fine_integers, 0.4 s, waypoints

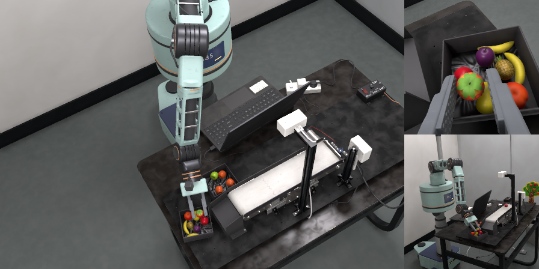R 714 -362 36, 79 -27 -55, -32 -95 0, 31. Camera 1394 -576 1460, -55 22 -80, 49 87 -10
71358,-36239,3585,26045,-4312,13944,3061

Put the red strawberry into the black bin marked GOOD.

71285,-36222,4568,26048,-4247,13928,4040
